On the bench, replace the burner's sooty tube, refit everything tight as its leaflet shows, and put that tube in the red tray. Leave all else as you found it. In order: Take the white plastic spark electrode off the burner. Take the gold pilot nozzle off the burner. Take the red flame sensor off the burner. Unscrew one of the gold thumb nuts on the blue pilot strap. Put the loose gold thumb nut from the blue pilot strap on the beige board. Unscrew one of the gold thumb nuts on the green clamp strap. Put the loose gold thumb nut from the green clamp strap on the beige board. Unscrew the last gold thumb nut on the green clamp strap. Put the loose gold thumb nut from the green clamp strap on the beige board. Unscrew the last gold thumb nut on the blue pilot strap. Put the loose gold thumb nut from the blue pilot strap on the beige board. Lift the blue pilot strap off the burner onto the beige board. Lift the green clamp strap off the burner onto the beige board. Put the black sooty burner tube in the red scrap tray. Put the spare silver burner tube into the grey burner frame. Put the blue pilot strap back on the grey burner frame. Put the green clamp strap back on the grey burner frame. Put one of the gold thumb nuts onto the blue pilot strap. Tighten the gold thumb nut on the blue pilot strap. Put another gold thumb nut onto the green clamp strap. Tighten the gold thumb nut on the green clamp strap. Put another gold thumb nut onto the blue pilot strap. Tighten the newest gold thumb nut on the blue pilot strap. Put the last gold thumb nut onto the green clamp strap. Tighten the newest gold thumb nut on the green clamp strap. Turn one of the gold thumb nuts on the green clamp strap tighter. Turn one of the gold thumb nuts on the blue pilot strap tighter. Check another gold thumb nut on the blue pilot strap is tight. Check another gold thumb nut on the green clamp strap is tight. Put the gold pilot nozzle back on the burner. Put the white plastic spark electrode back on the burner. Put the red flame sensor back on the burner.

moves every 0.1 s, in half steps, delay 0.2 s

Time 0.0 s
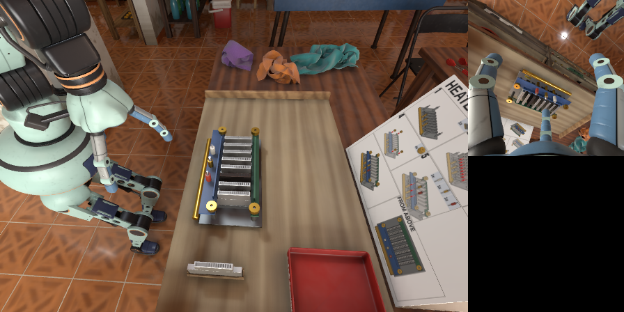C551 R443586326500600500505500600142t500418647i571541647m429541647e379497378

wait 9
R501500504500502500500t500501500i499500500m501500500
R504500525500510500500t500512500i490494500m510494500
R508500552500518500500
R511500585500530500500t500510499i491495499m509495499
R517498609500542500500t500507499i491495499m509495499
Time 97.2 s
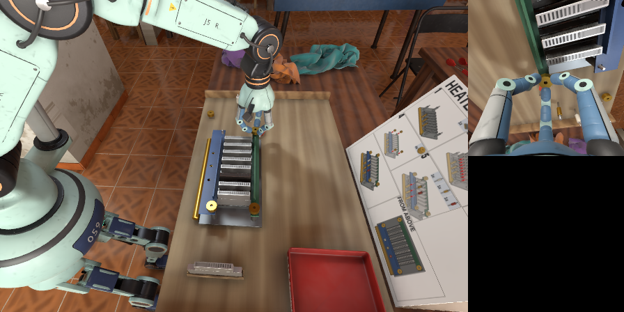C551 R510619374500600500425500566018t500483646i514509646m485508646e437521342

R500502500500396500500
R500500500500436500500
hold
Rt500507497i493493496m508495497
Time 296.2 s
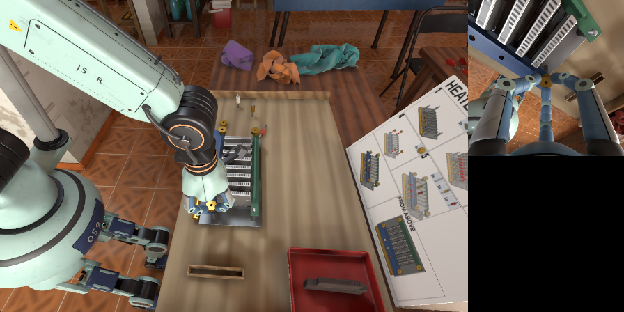C551 R481619313500600500501500400018t500483646i515508646m486509646e414501318

R500502500502610500500
R500502500502610500500
R500500500500612500500
R500500500500602500500
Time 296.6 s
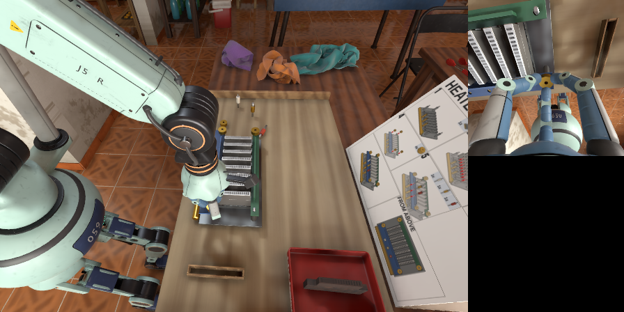C551 R481619313500600501420500440018t500483646i515508646m486509646e414501318

R500502500500564500500
Rm509492495
hold
hold
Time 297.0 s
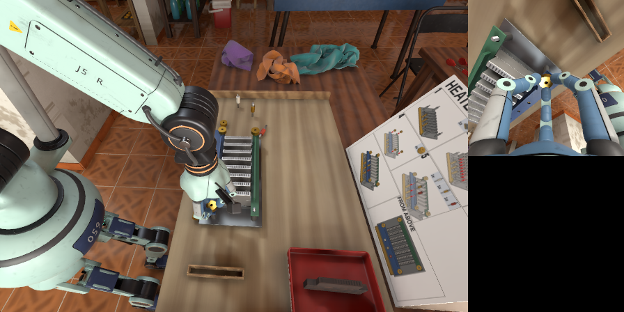C551 R481619313500600500401500486018t500483646i515508646m485509646e414501318

R500496500t500504498i494498497m505496497
R500492500500492500500t500501500i500499500m501500500
R500490500500454500500t500498500i502501500m498502500
R500492500498412500500t500496501i504502501
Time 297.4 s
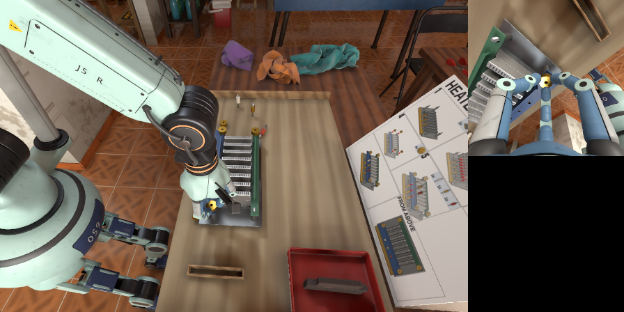C551 R481619313500600500401500485018t500483646i514508646m485508646e414501318

R500496500498392500500t500496500m496502500
R500498500500388500500
R500500500500388500500t500499500i501501500m498501500
R500500500500386500500i501501500
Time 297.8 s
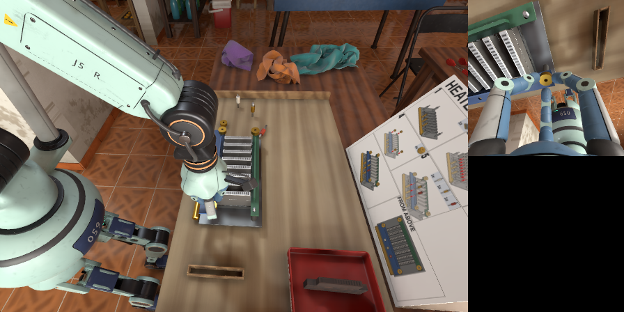C551 R481617313500600500431500428024t500480646i517510646m483510646e413501318

R500500500500390500500
R500500500500390500500
R500500500500388500500
R500500500500388500500
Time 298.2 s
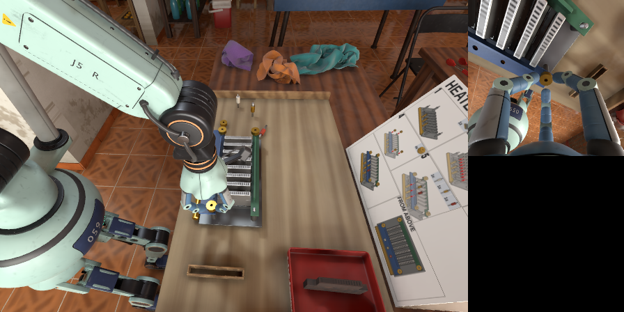C551 R481617313500600500509500400026t500479647i518511646m482511646e412501318

R500500500499388502500
R500500500499388502500
R500500500500388500500
R500500500500390500500
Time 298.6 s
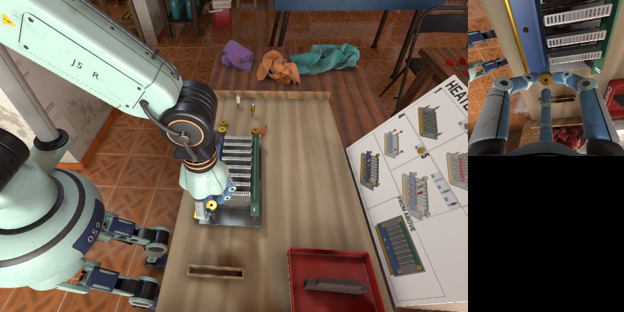C551 R481617313500600500581500442026t500479647i518511647m482511646e412501318

R500500500500388500500
R500500500500388500500
R500500500500390500500
R500500500498388500500
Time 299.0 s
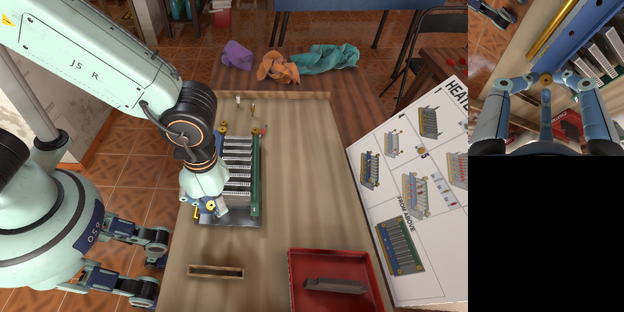C551 R481617313500600500598500522026t500479647i518511647m482511646e412501318

R500500500498388500500
R500502500500388500500
R500504500500388500500
R500508500498398500500
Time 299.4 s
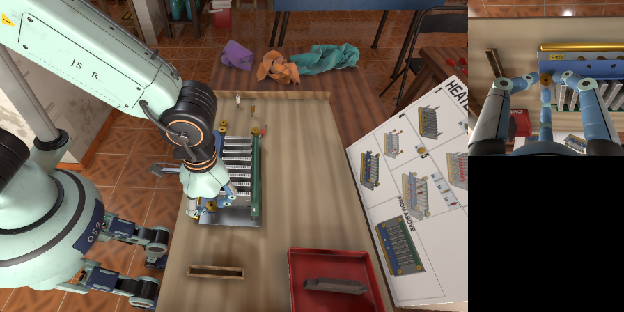C551 R481617313500600500547500588026t500479647i518511647m482511646e412501318

R500508500498436500500
R500506500500478500500
R500504500500496500500
hold
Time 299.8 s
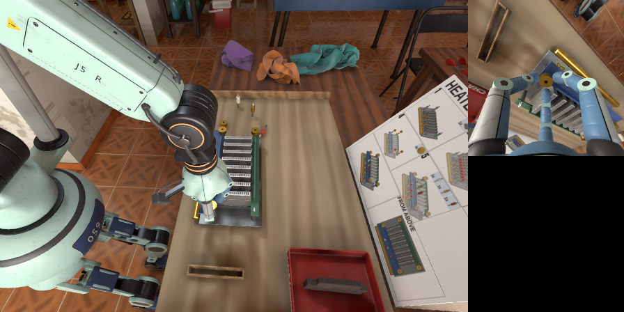C551 R481619313500600500489500599026t500479647i518511647m482511646e413501318

hold
hold
R500500500500504500500t500505500i496498500m503498500
R500500500500506500500
R500502500500508500500t500505500i496497500m503498500
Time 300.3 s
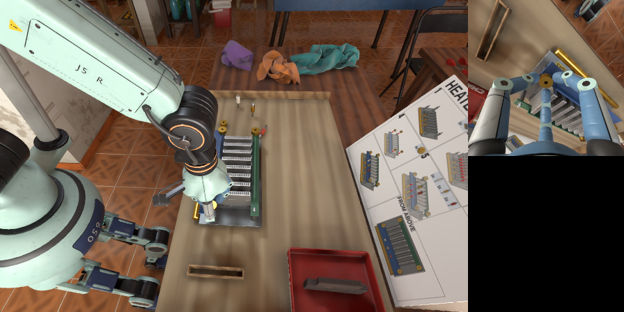C551 R481619313500600500489500599026t500479647i518511647m482511646e414501318

R500502500500510500500t500500499i500499500m504498501
R500502500500520500500t500503499i498498499m501499500
R500502502500538500500t500506497i493497496m505497497
R500502500500568500500t500509496i488495494m509494494
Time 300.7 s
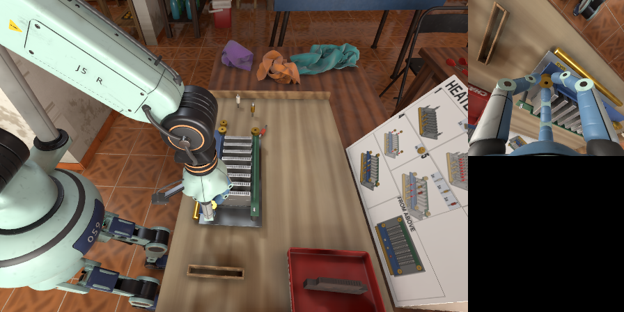C551 R481619313500600500495500600021t500482647i516509647m484509647e414501318

R500500500502594500500t500509496
R500500500502604500500t500509496i488495495m510493495
R502500500500606500500
R502500500500606500500
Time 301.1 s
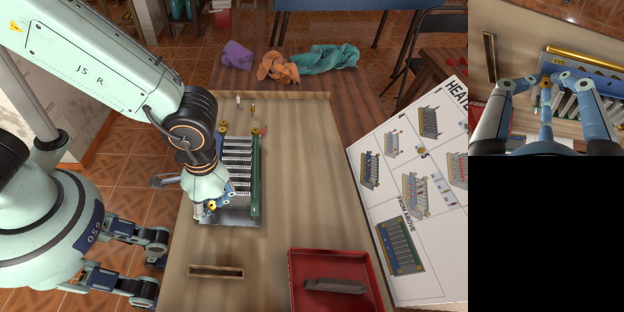C551 R481619313500600500542500591019t500483646i516508646m485509646e414501318

R500500500500608500500m509493495
R500500500500608500500
R502502500502608500500
R502502500501608498500
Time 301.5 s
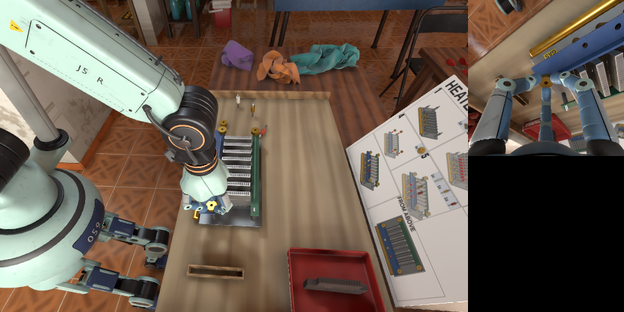C551 R481619313500600500595500532018t500483646i516508646m485509646e414501318

R500500500500606500500i488496495
R500500500500606500500
R500502500500608500500
R500502500500606500500
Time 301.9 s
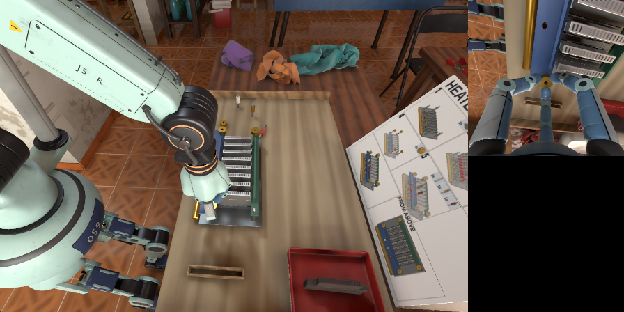C551 R481619314500600500583500445018t500483646i515508646m485509646e414501318

R500500498500606500500
R500500498500608500500
R500502500500606498500
R500502500500606498500
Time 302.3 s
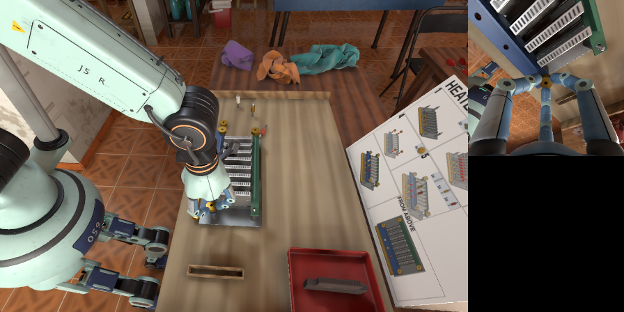C551 R481619313500600500527500404018t500483646i515508646m485509646e414502318

R498500500502608500500
R500500500502606500500
R500502500500606500500
R498502500500608500500
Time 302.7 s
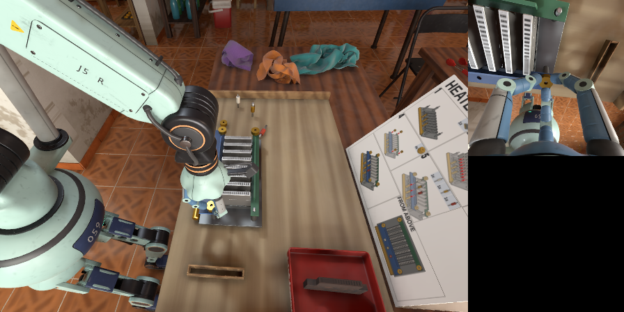C551 R481619313500600500440500420018t500483646i515508646m485509646e414501318

R498502500500600500500
R500500500500562500500t500508497i488497494m510493494
R500500502500522500500
hold
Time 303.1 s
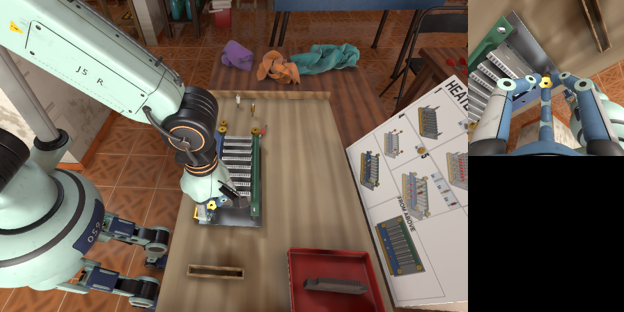C551 R481619313500600500403500476018t500483646i515508646m485509646e414501318

Rt500507497i489497495m509494495
Rt500506498i491497497m507495496
R498496500t500502499i497499499m503498499
R498490500500492500500t500499500i501500500m499500500
R500490500500452500500t500497500i503502500m497502500
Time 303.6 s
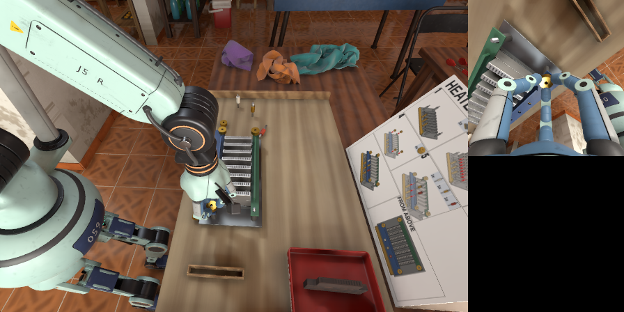C551 R481619313500600500401500486018t500483646i515509646m485509646e414501318

R500492500500408500500i503502500m497502500
R502496500500388500500t500497500
R502498500498386500500t500498500m499501501
R500500500498384500500i501500500
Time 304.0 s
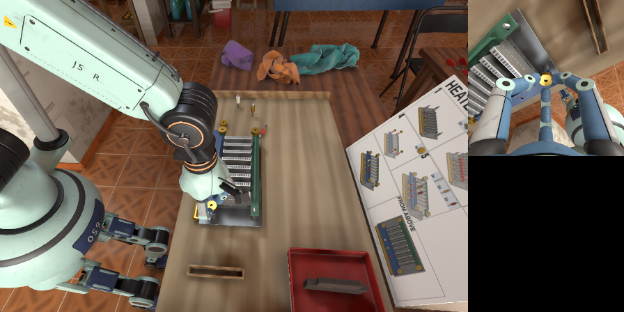C551 R481617313500600500418500443024t500480647i517510646m483510646e413501318

R500500500500386500500
R500500500500386500500
R500500500500384500500
R500500500500384502500
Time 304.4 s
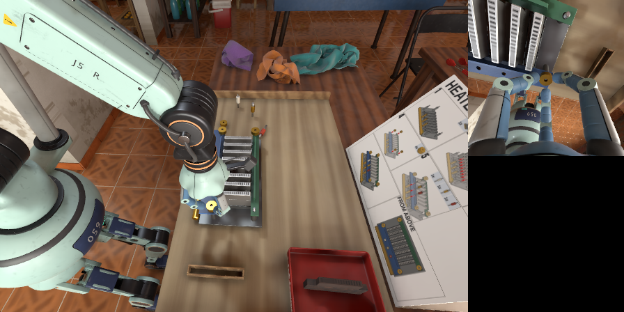C551 R481617313500600500490500400026t500479647i518511646m482511647e413501318

R500500500500388502500
R500504500500386500500
R500508500500392500500
R500510500500434500500
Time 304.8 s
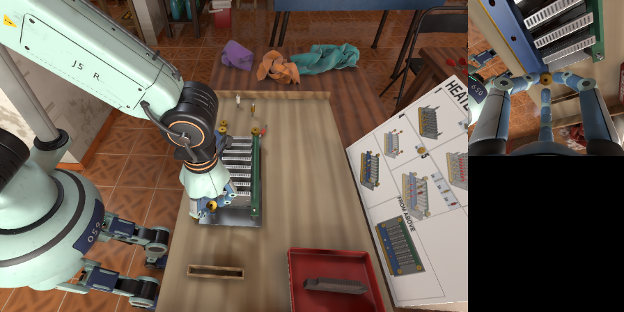C551 R481617313500600500570500429026t500479647i518510646m482511647e413501318

R500508500
R500504500
R500502500500500500500
hold
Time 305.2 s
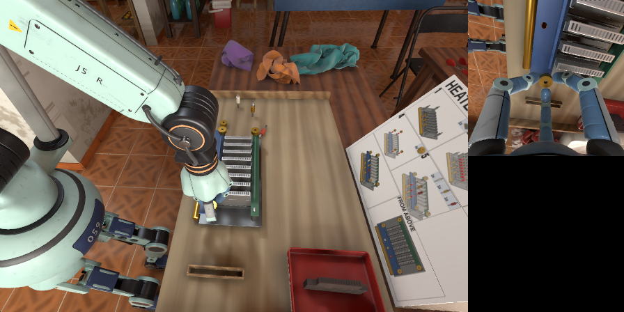C551 R481619313500600500593500462026t500479647i518510646m482511647e414501318

hold
R500500500500504500500t500505500i496498500m505497500
R500500500500506500500
R500502500500506500500t500505500i496498500m505497500
R500502500500510500500t500500499i498499500m501500499
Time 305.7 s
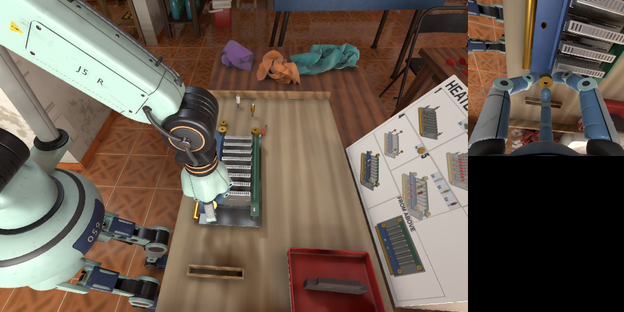C551 R481619313500600500592500461025t500480647i518510646m482510647e414502318

R500502500500522500500t500505498i496498498m505497497
R500502500500538500500t500508497i492495496m509494495
R500502500500566500500t500508497i492496496
R500502500500592500500
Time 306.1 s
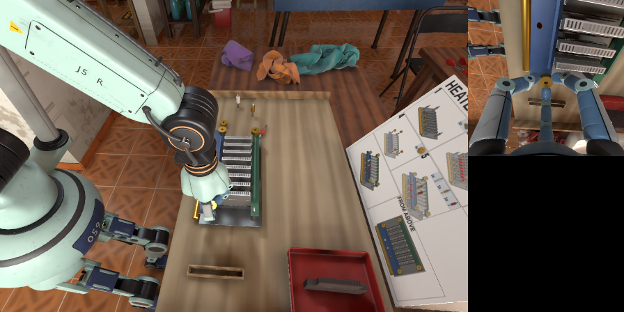C551 R481619313500600500588500452021t500481647i516509647m485510647e414501318

R500500500500602500500i491496496
R500500500500604500500t500508496i490496495m509493495
R502502500500606500500t500509496i489495495m510492495
R502502500500606500500t500510496i489495494m511492494
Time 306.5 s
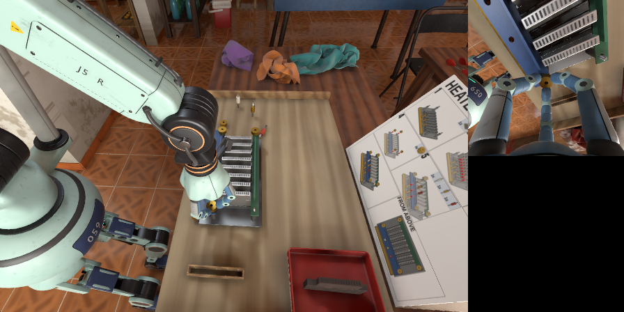C551 R481619313500600500544500410019t500482647i516508646m485509647e414502318

R500500500500606500500
R500500500500606498500
R500502500500606498500i489495495
R500502500500606500500
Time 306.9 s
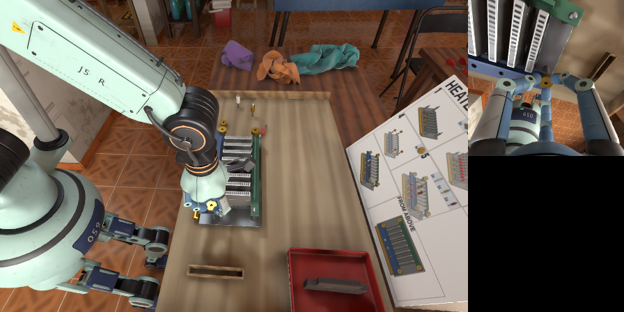C551 R481619313500600500466500406019t500482647i515508646m485509647e414502318

R500500500500604500500
R500500500500596500500
R500502500500560500500
R500502500500522500500
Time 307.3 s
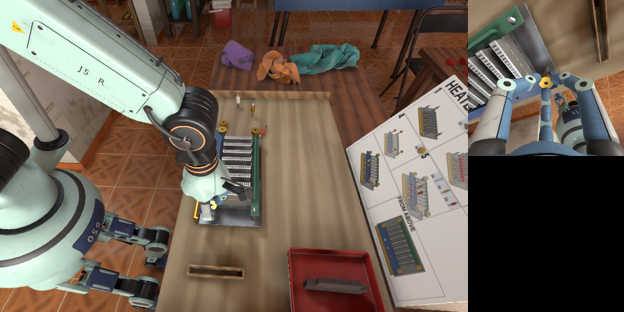C551 R481619313500600500405500467019t500483647i515509646m485509647e414502318

Rt500508496i490496495m509492495
Rt500509496i489495495m510492495
R500500500t500506498i493497497m506494497
R500494500t500502499i498499499m502498499
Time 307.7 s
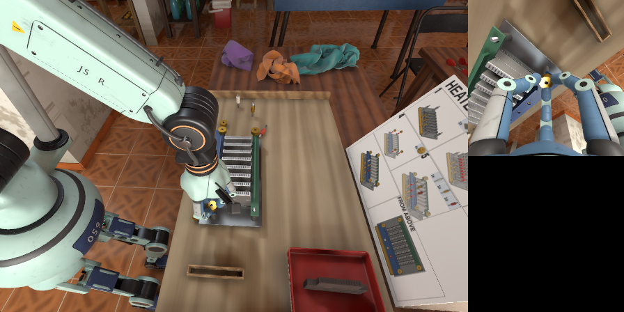C551 R481620313500600500401500485019t500483647i515509646m485509647e414502318

R500488500500492500500t500499500i501500500m499501500
R500488500500456500500t500497500i503501500m498502500
R500492500500416500500t500496500m497503500
R500496500500398500500i503502500m497502500
